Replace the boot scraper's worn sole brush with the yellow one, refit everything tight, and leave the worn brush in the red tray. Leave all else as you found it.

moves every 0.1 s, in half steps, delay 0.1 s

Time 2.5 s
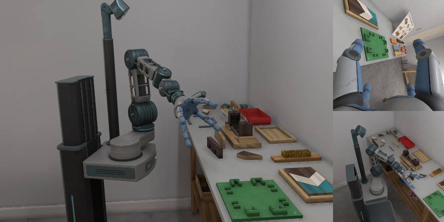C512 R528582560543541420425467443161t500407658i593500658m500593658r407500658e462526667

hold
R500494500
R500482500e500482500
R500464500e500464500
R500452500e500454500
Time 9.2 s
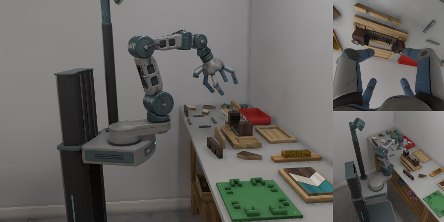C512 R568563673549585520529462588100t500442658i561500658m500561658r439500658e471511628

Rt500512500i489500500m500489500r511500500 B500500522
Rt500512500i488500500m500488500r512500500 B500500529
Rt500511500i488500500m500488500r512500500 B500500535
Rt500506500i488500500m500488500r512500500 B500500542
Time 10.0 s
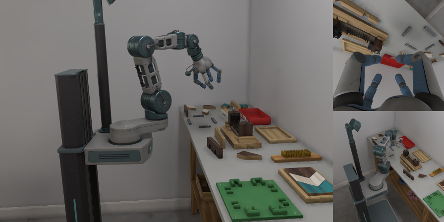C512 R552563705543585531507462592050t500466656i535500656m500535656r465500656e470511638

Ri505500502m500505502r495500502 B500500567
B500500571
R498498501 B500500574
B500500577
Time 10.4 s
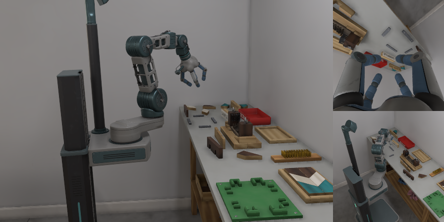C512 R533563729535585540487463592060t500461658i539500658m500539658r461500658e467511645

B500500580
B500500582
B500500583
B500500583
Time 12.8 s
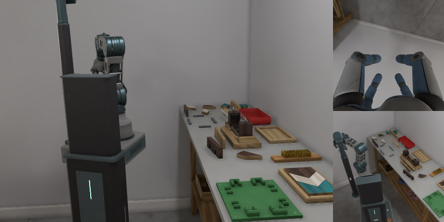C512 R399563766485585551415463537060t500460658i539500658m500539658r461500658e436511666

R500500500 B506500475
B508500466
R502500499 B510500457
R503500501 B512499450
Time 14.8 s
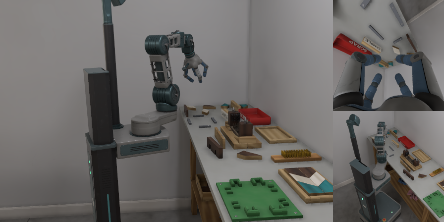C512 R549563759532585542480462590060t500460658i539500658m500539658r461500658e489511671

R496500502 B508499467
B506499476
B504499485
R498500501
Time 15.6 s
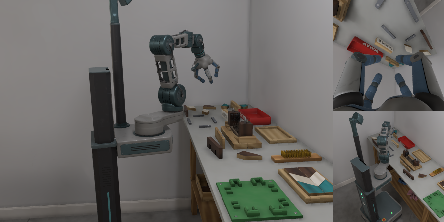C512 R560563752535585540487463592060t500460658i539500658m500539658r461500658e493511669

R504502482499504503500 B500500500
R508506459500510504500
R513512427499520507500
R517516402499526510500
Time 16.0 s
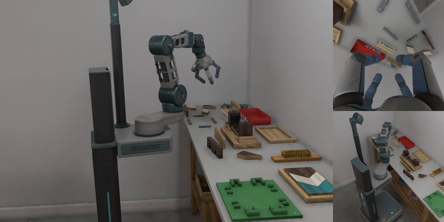C512 R561565744536586537495462593060t500460658i539500658m500539658r461500658e491512665

R520518389497530511500
R521518384497532511500
R521518384497532511500
R521518384496532509500
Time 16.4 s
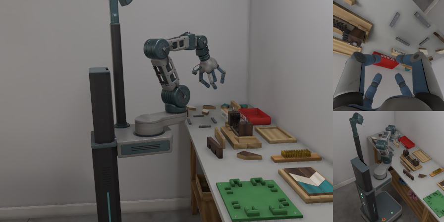C512 R566569717536589526522464591060t500460658i539500658m500539658r461500658e485516657

R521518384496532509500
R519518385498532508500
R521518384497532506500
R521520384497532506500
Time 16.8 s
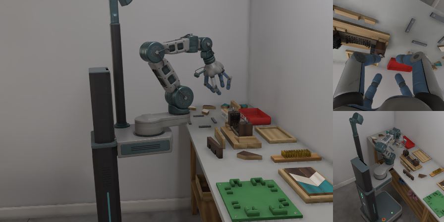C512 R570573692537592516544467584060t500460658i539500658m500539658r461500658e480519654

R520518387496534505500
R521518384497534504500
R521518384496534502500
R520520387496532502500
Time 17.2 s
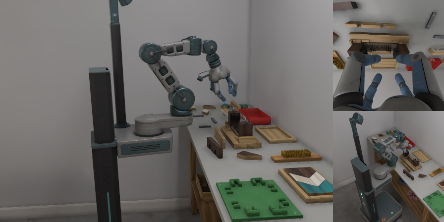C512 R574577670537593507562470573060t500460658i539500658m500539658r461500658e479519654

R519518392496530502500
R518516399497530499500
R515512419497524499500
R511510441497518499500
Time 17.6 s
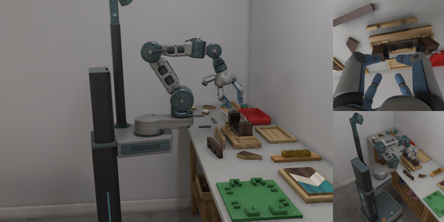C512 R578580647537593498576471558060t500460658i539500658m500539658r461500658e482517655

R506506465
R502502483500506500500
R502500495
hold
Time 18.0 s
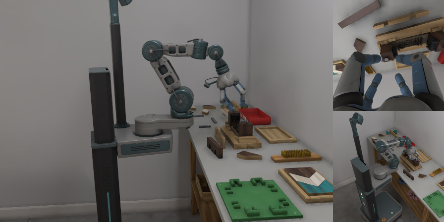C512 R579581644537593497578471555060t500460658i539500658m500539658r461500658e483516655

hold
hold
R505508493499500507500t500495500i505500500m500505500r495500500
R512518484501500518500
R524532469504500532500
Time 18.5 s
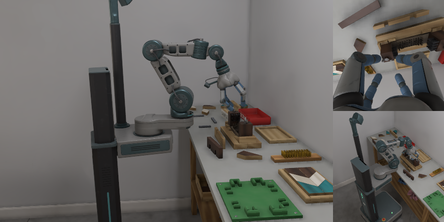C512 R579582643533594496579474555064t500458658i541500658m500541658r459500658e488514654

R531546460505502543500
R532556462505502543500i501500500m500501500r499500500
R523556476503502535500
R511544492502500520500
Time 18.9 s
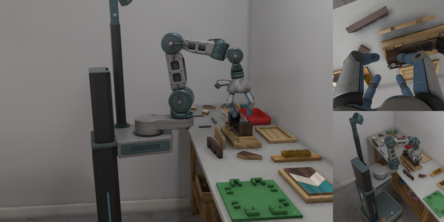C512 R585594635502600500585498553070t500456658i544500658m500544658r456500658e515508649

R501532506
R488516520
R479506528
R469500522
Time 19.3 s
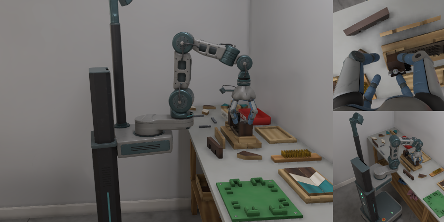C512 R584598638499600500584500554070t500456658i544500658m500544658r456500658e516508649

R462498509
R459498495
R463500482
R476500468m500496499
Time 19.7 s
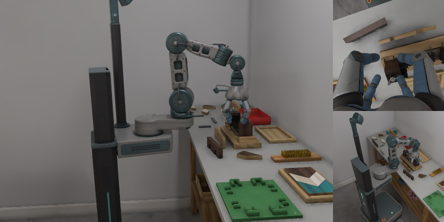C512 R576598639500600500584500554073t500456658i544500658m500548658r456500658e508509650

R489500458
R504500457m500495499
R518498463m500495499
R533498473
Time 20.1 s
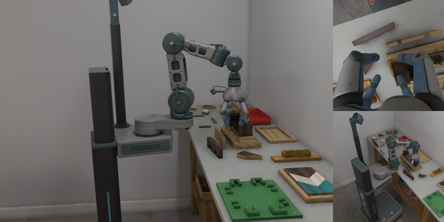C512 R575598631500600500584500554070t500456658i544500658m500545657r456500658e510508647

R540500485
R542502502
R537500518m500502501
R529500532m500504501
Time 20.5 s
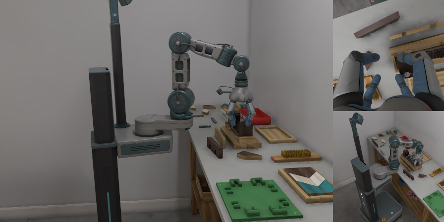C512 R582598629500600500584500554065t500456658i544500658m500539656r456500658e517508646

R517500539m500506502
R500500541m500508502
R485500540m500508502
R472500531m500507501
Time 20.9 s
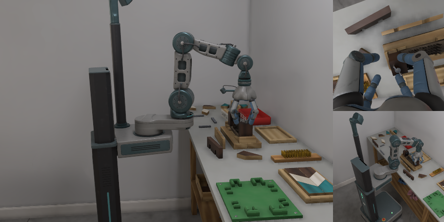C512 R584598638500600500584500554070t500456658i544500658m500545658r456500658e517508649

R462500518
R457500501
R458498486m500498499
R469498472m500495499
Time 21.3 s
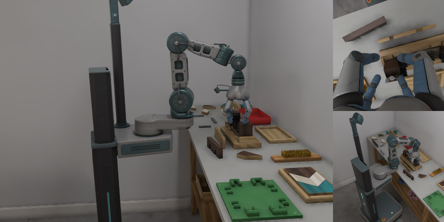C512 R577598639500600500584500554077t500456658i544500658m500551658r456500658e509509650

R480498463m500494499
R496500459m500492499
R512500459m500492499
R528500467m500492499
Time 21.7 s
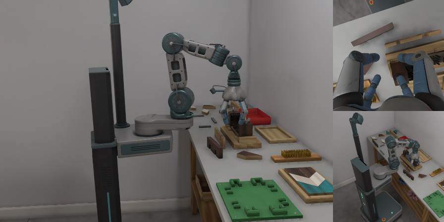C512 R574597632500600500584500554073t500456658i544500658m500547658r456500658e509508648

R538500477m500495499
R540500494
R540500510m500501500
R534500525m500504501
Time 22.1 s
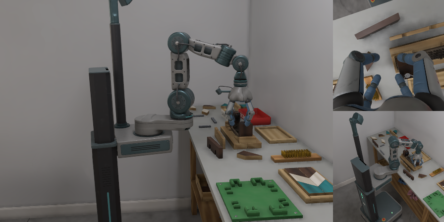C512 R582597629500600500584500554064t500456658i544500658m500538656r456500658e517508646

R524500535m500506501
R509500541m500507502
R493500542m500508502
R478500535m500508502
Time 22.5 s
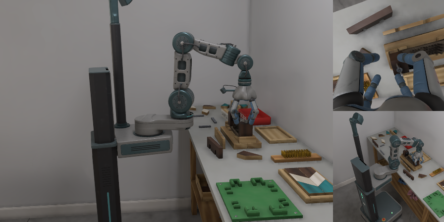C512 R585597635500600500585500553067t500456658i544500658m500541657r456500658e518508648

R468496524m500506501
R476476515
R491458516
R503456548m500498499
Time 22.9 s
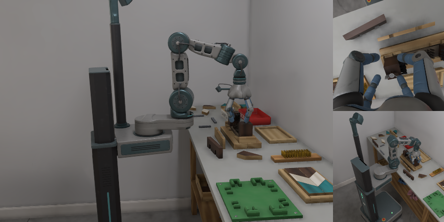C512 R580593641500600500584500554075t500456658i544500658m500549658r456500658e511508650

R510466586m500496499
R514480613
R513490625
R513496629
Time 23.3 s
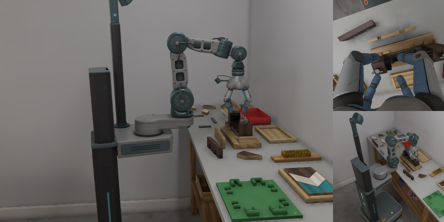C512 R583588659500600500584500554072t500455658i544500658m500546657r456500658e512508657

R513498629
R511496626
R511496617
R510498597
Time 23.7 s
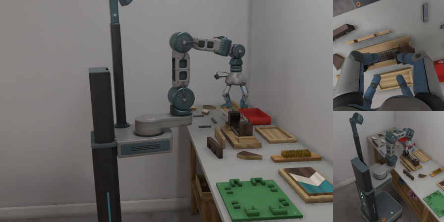C512 R585587686499600499584501554071t500455658i544500658m500545657r456500658e518508667

R508500573
R504504541
R501506515
R501504502
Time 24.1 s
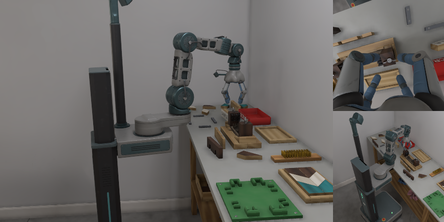C512 R586587700500600499584501554071t500455658i544500658m500545657r456500658e521509672

hold
hold
R490504494
R475508488
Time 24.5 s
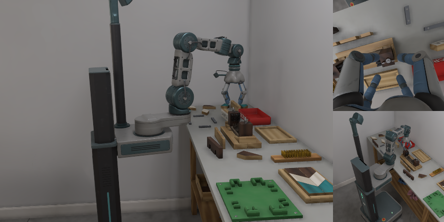C512 R586588700500600500584500554071t500456658i544500658m500545657r456500658e521509672

R453514480
R438520474
R439528472
R450532475
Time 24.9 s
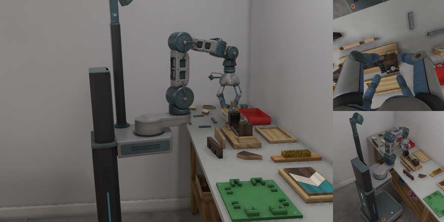C512 R576591695500600500584500554071t500455658i544500658m500545657r456500658e511508667

R472534481
R493528483
R513516477
R525506471
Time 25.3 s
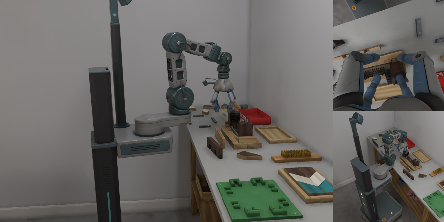C512 R572598691500600500584500554071t500455658i544500658m500545657r456500658e509508665

R538500477
R545500496
R544500517
R534500534m500503501
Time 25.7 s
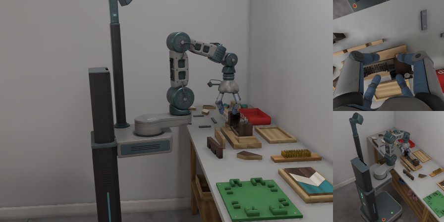C512 R580598689499600500584500554068t500456658i544500658m500542657r456500658e516508667

R515500544m500504501
R495500550m500505501
R475500541
R461500528m500504501
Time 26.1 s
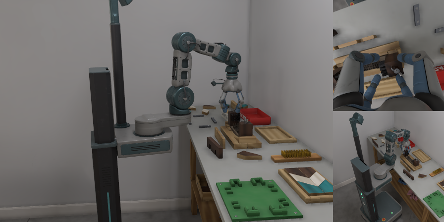C512 R581598697500600500584500554071t500456658i544500658m500545658r456500658e518509671

R453500505
R454498486m500499500
R464498467m500496500
R479500457m500495499
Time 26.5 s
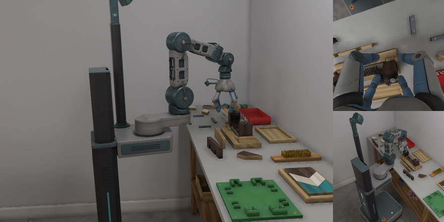C512 R572598697500600500584500554076t500455658i544500658m500551659r456500658e510508668

R501500452m500493499
R521500455m500493499
R538500470m500493499
R548500488m500496499
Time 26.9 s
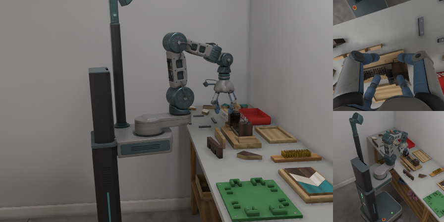C512 R573598688500600500584500554070t500455658i544500658m500544658r456500658e511508665

R547500511m500499499
R540500528m500502500
R523500542m500505501
R503500548m500507502
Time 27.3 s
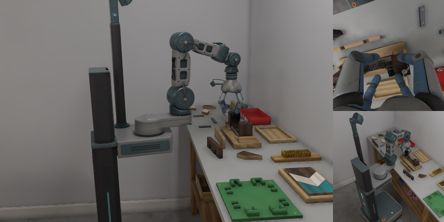C512 R582598691499600500584501554064t500456658i544500658m500538656r456500658e519509668

R481500544m500508502
R464498535m500507501
R454498516m500505500
R451500494
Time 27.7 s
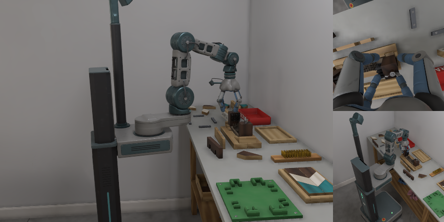C512 R578598699500600500584500554073t500455658i544500658m500548658r456500658e515508670

R461500474m500499500
R474500460m500496500
R493498454m500494500
R513498452m500492499
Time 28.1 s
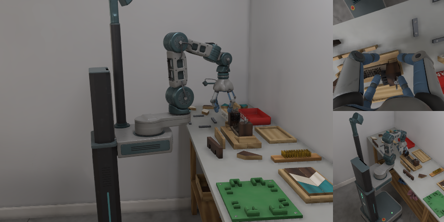C512 R571598694500600500584500554077t500455658i544500658m500551658r456500658e508508665

R533500464m500492499
R546500480m500494499
R548500501
R543500520m500501500
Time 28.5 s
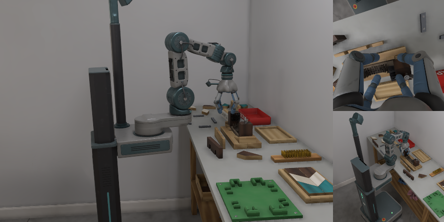C512 R578597688500600500584500554066t500455658i544500658m500540657r456500658e515508666

R529500537m500504501
R512500548m500506501
R490500549m500507502
R472500540m500507502
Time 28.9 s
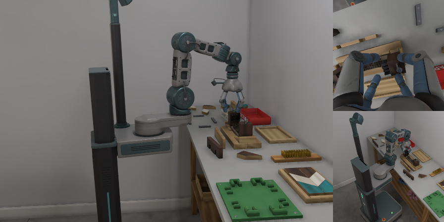C512 R582597695500600500585501553066t500456658i544500658m500540657r456500658e519509670

R457500521m500506501
R451500502
R456498483
R466498466m500497500
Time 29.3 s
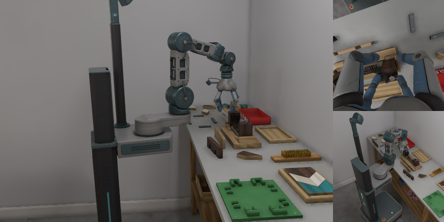C512 R574597698500600500584500554076t500455658i544500658m500550658r456500658e511508668

R485500456m500494499
R506500451m500493499
R527500458m500492499
R541500471m500494499
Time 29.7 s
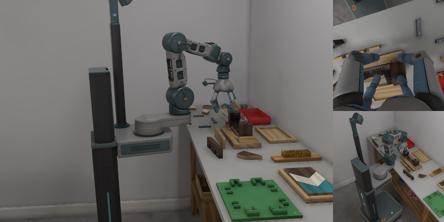C512 R572597690500600500584500554072t500455658i544500658m500547658r456500658e509508664

R546500493m500497499
R546500514
R534500534
R519500544m500504501
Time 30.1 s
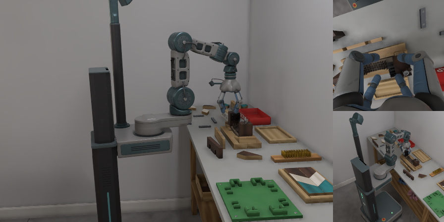C512 R581597689499600500584500554065t500456658i544500658m500539656r456500658e518508667

R498500547m500506502
R478500544m500508502
R462500530m500507502
R452500512m500504501
